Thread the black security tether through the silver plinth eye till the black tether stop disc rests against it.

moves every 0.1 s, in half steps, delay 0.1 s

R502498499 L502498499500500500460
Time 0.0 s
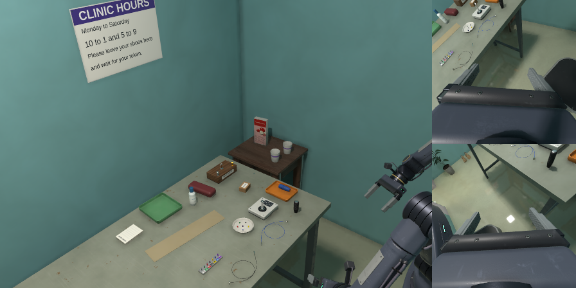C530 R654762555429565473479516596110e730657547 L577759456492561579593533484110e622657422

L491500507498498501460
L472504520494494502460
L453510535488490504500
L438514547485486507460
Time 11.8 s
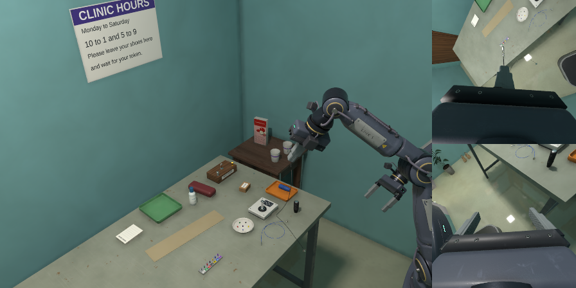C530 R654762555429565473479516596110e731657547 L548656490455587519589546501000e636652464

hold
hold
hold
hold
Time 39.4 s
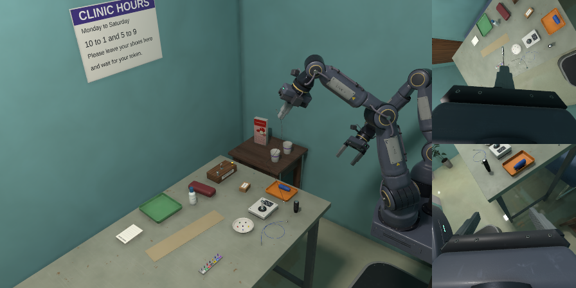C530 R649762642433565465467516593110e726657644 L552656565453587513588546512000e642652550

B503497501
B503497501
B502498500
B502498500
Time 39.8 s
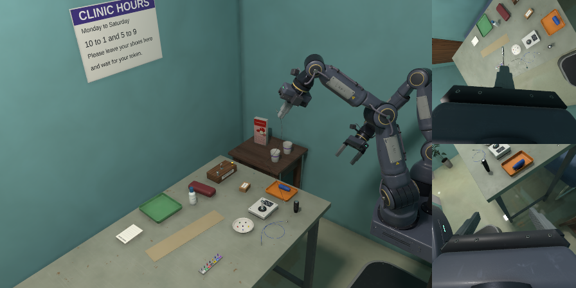C530 R649762644433565465467516593110e725657645 L552656566453587513588546512000e642652551

hold
B502498501
hold
B502499501
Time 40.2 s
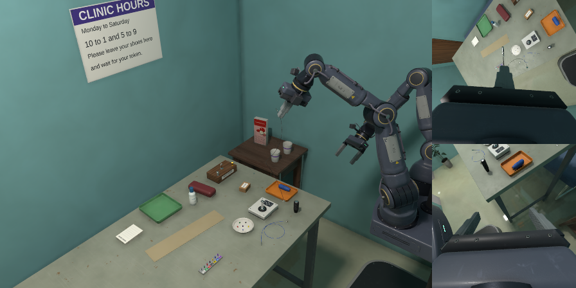C530 R649762644433565465467516593110e725657646 L552656566453587513588546512000e642652552

hold
hold
B500499500
B501498500
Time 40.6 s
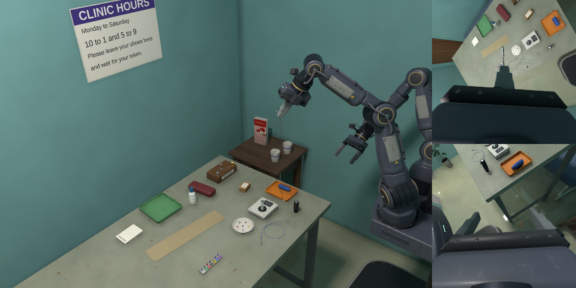C530 R648762645433565464466516593110e725657647 L552656567453587513588546512000e642652553

B503497500
B504496501
B504496501
hold
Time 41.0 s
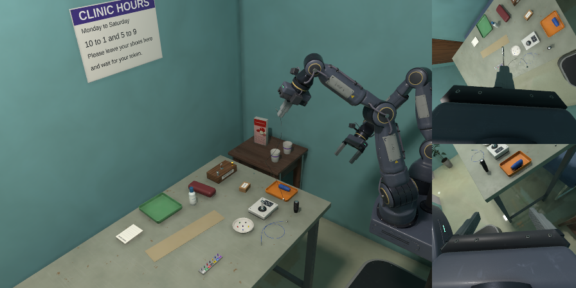C530 R648762646433565464466516593110e725657649 L552656568453587513588546512000e642652554

hold
hold
hold
B501499500
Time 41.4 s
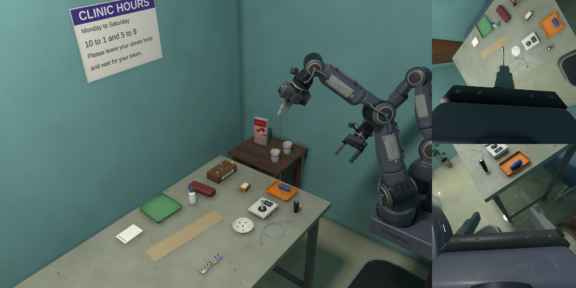C530 R648762647433565464466516593110e725657649 L552656569453587513588546512000e642652554

hold
B502498501
hold
B502498501
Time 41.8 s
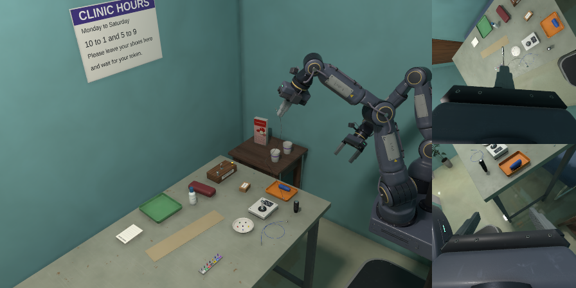C530 R648762647433565464466516593110e725657650 L552656569453587513588546512000e642652555

B503498500
B503497501
B503497501
B503497501
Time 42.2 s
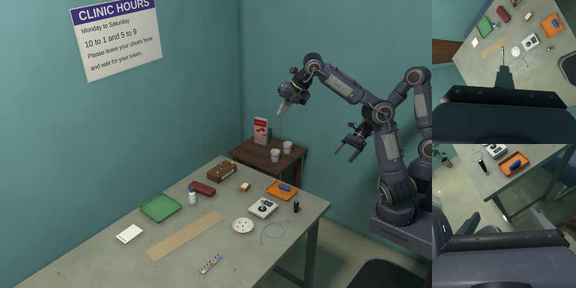C530 R648762649433565464466516593110e725657651 L552656570453587512588546512000e642652557

B503497500
B503497501
B503496501
B504496501
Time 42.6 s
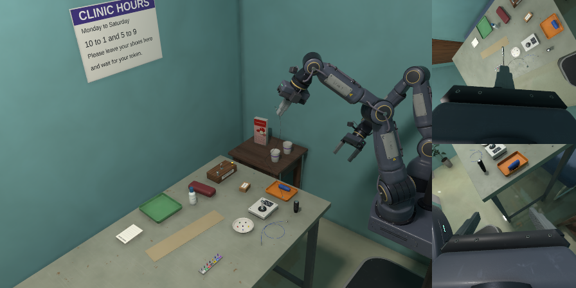C530 R648762650434565464466516593110e725657653 L552656572453587512588546513000e642652558

B504496501
B504496501
B504496501
B504496501
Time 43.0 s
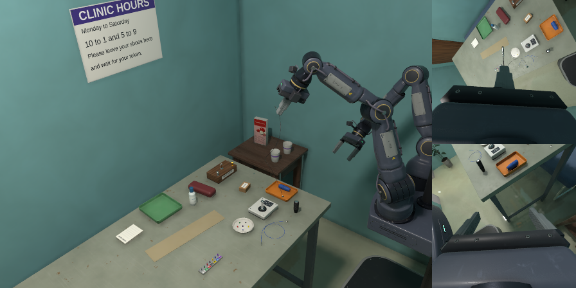C530 R647762652434565464466516592110e724657656 L552656574453587512588546513000e642652560

B504496501
B504496501
B504496501
B504496501
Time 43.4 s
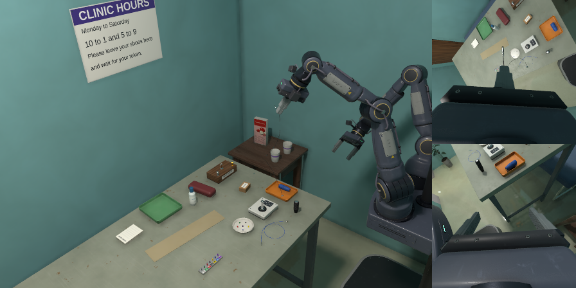C530 R647762655434565464465516592110e724657658 L552656576453587512588546513000e642652563

B504496501
B504496501
B504496501
B504496501
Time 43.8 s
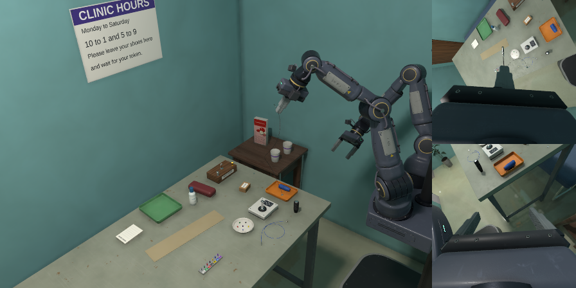C530 R647762657434565463465516592110e724657660 L552656577453587512588546513000e642652565

B504497501
B504497501
B504496501
B503496501
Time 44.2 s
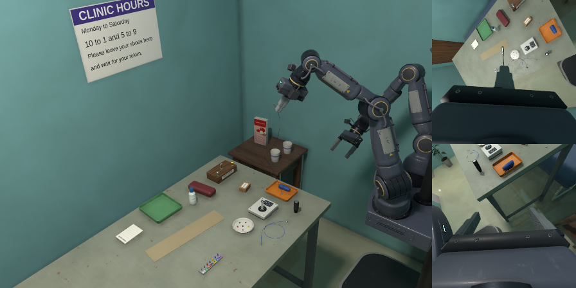C530 R646762659434565463465516592110e723657663 L551656579453587512588546514000e642652567

B503497501
B503497501
B503497501
B503497501
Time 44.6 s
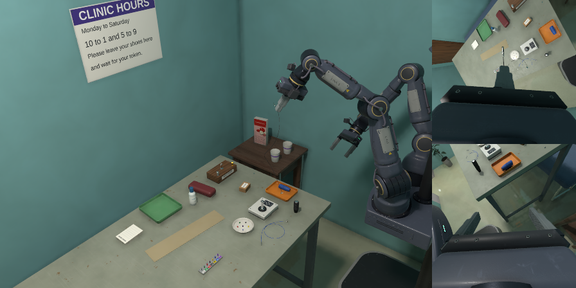C530 R646762660434565463464516592110e723657664 L552656580452587512588546514000e642652568

hold
B502498501
B502498500
B502498500
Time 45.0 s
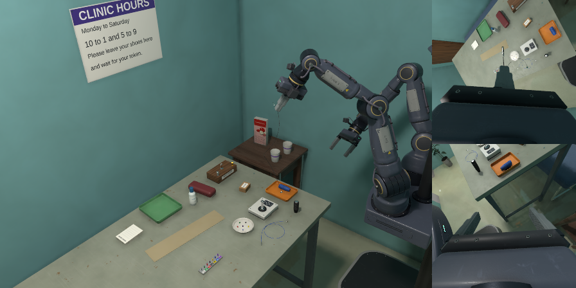C530 R646762661434565463464516592110e723657666 L552656581452587512588546514000e642652569

B502498500
hold
hold
hold
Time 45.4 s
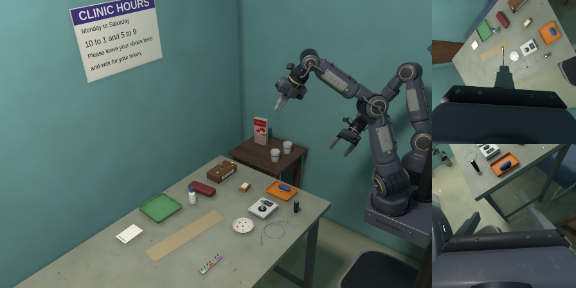C530 R646762663434565463464516592110e723657666 L552656583452587512588546514000e642652570

B501500501
B501499501
B502498501
B503496500
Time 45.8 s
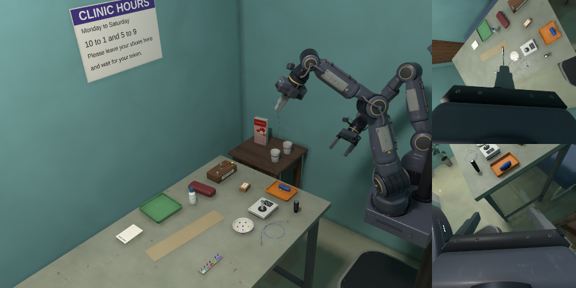C530 R646762663434565463464516592110e723657667 L551656582452587512588546514000e642652571

B504496501
B504497501
hold
hold
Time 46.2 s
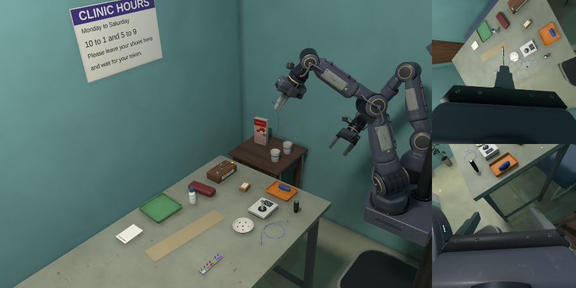C530 R646762665434565463464516592110e722657669 L551656584452587511588546514000e642652572

B500499500
hold
B501499500
B501499500
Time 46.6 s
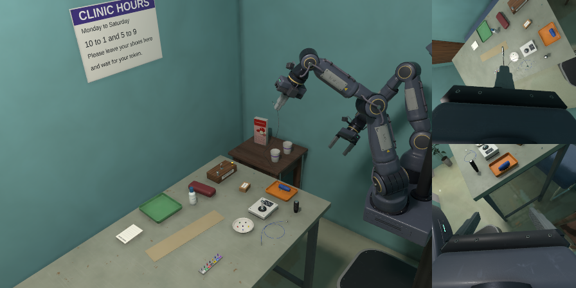C530 R646762665434565463464516592110e722657669 L552656584452587511588546514000e642652573

B502498501
hold
B502498501
B502497500
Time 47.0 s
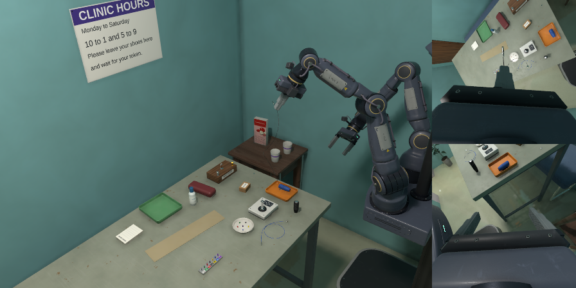C530 R645762666434565462464516592110e722657670 L551656585452587511588546515000e642652573

B503497500
B503497501
B503497501
B503497501
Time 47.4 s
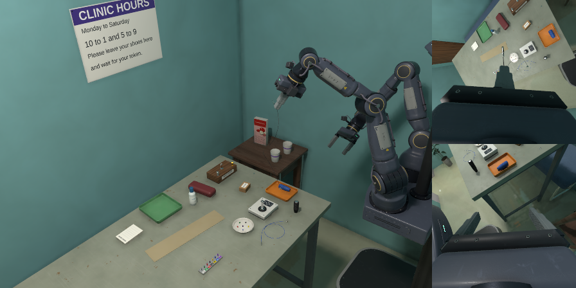C530 R645762667434565462464516592110e722657672 L551656586452587511588546515000e642652575

B504497501
B504497501
B504496501
B503496501
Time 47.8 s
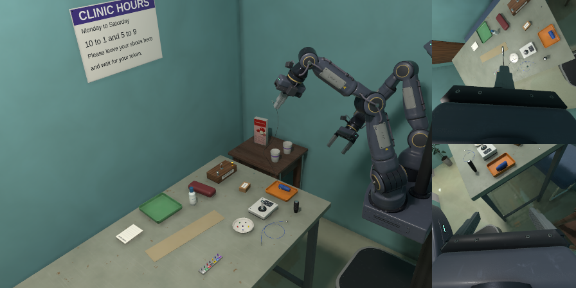C530 R645762669435565462463516592110e722657674 L551656588452587511588546515000e642652577

B504496501
B504496501
B504496501
B504496501
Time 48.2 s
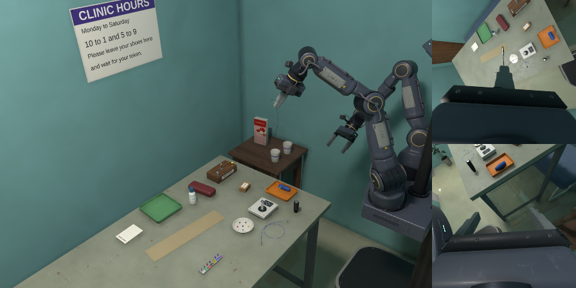C530 R645762671435565462463516591110e721657676 L551656590452587511588546515000e642652579

B504496501
B504496501
B504496501
B504496501
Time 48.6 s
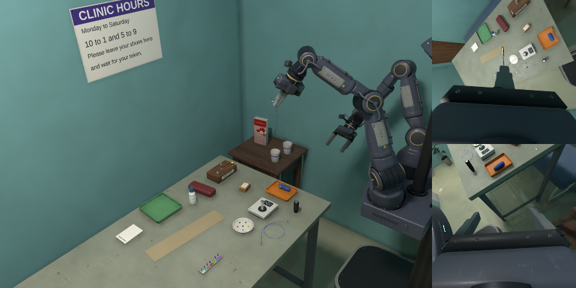C530 R644762673435565462463516591110e721657679 L551656591452587511587546516000e642652581

B504496501
B504496501
B504496501
B504496501
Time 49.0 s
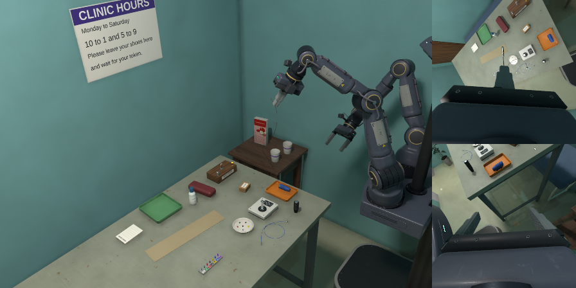C530 R644762675435565462463516591110e721657681 L551656593452587511587546516000e641652583

B504497501
B504497501
B503497501
B503496501
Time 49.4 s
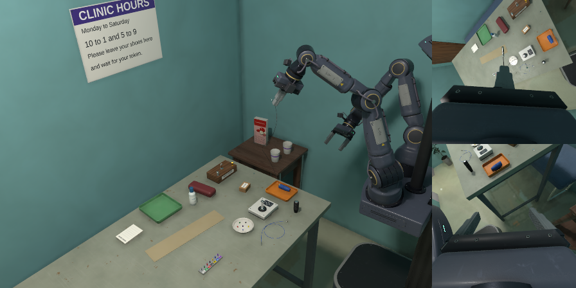C530 R643762677435565461462516591110e720657683 L551656595452587511587546516000e641652585

B503497501
B503497501
B503497500
hold
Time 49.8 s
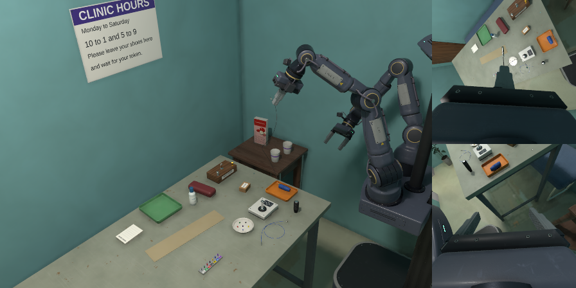C530 R643762679435565461462516591110e720657685 L551656596452587510587546516000e641652587

B502498501
B502498501
hold
B501499500
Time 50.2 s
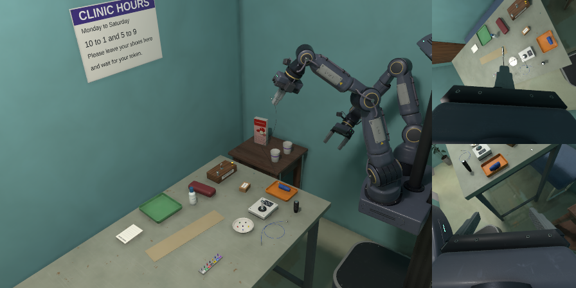C530 R643762680435565461462516591110e720657686 L551656597452587510587546516000e641652588

B501499500
hold
B501499500
hold
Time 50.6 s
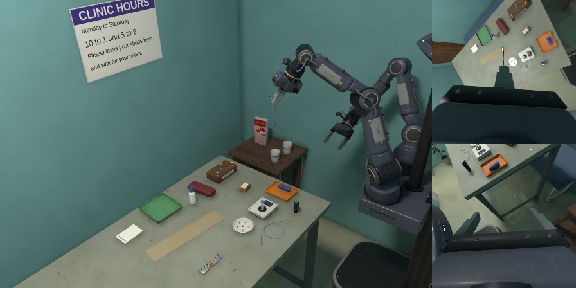C530 R643762680435565461462516591110e720657686 L551656598452587510587546516000e641652588

hold
B502498501
B504496502
B505495502
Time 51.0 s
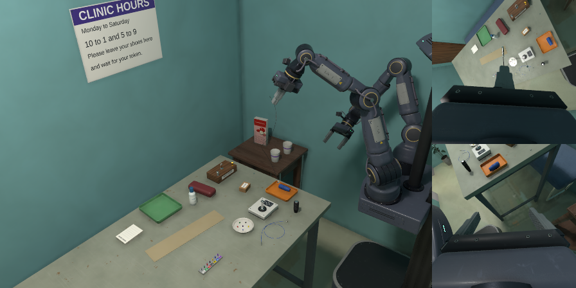C530 R643762681435565461462516591110e719657688 L551656598452587510587546517000e641652589

hold
hold
B501500500
hold
